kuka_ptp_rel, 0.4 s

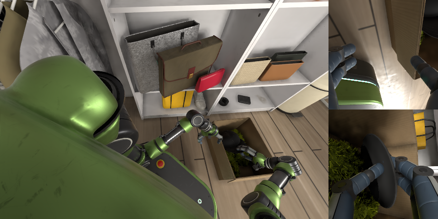R joints 19 25 56 26 -95 -101, 572 -203 199, 5 93 -35, 19 34 92, 0, tips 0 -7 144, 12 8 146, -12 7 146. L joints -17 -4 117 43 -73 142, 443 -15 295, 1 -33 -94, 48 -83 30, 85, tips 0 52 145, 12 -50 147, -12 -50 147. Torso joints 24. Camera 85 45 1016, 41 36 -84, 65 -76 0

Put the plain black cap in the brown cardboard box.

R: PTP_REL {A1 -0.13, A2 0.41, A3 -0.77, A4 -0.43, A5 0.04, A6 0.11}
R: SET_thumb({thumb_x 0.0, thumb_y -4.8, thumb_z 3.2})
R: SET_index({index_x 0.0, index_y 4.4, index_z 2.9})
R: SET_middle({middle_x 0.0, middle_y 3.9, middle_z 2.9})
L: GRIP(85.4)
